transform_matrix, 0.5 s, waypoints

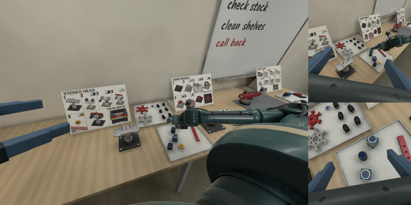R 405 -403 153, 58 -30 -76, -50 -86 -5, 110. L 359 57 451, 45 -84 -31, -89 -44 -9, 110. Base. Camera 104 -47 595, 70 -44 -56, -53 -85 0
right matrix: 0.638 -0.503 0.583 0.405 -0.410 -0.863 -0.295 -0.403 0.652 -0.051 -0.757 0.153; gripper: 0.110
left matrix: 0.060 -0.891 0.450 0.359 -0.322 -0.444 -0.836 0.057 0.945 -0.095 -0.313 0.451; gripper: 0.110
base: 0.000 0.000 0.000

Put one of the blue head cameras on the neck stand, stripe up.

right matrix: 0.679 -0.491 0.546 0.395 -0.387 -0.871 -0.302 -0.402 0.624 -0.006 -0.781 0.141
